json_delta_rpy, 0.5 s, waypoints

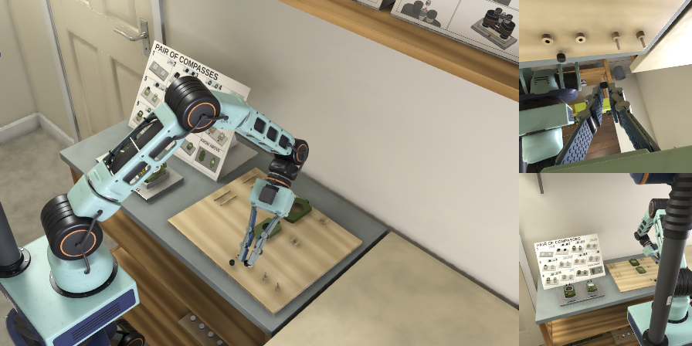R 354 -199 102, -77 -27 -58, 33 -94 0, 13. Base. Camera -271 -859 1147, 53 54 -65, 72 -69 2

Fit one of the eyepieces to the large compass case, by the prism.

{"arm": {"position": {"x": -13.7, "y": 188.1, "z": 6.2}, "rotation": {"roll": 9.6, "pitch": -25.2, "yaw": -7.1}, "grip": 0.05}, "base": {"forward": -0.1, "left": 0.0, "turn_left": 0.0}}
